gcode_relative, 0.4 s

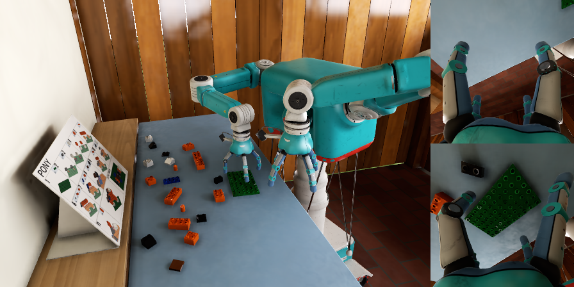R 365 19 59, 1 0 -100, -93 36 -1, 109, tips 0 -62 123, 93 0 111, 0 61 124, -95 0 110. L 399 341 211, 0 0 -100, 0 -100 0, 126, tips 0 73 123, 73 0 123, 0 -73 123, -73 0 123. Base. Camera 886 891 651, -39 -81 -43, -89 45 -5

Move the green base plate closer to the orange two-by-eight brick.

T1 G91 G1 X1.5 Y5.1 Z-33.3 A0.0 B0.0 C0.0 S109.8
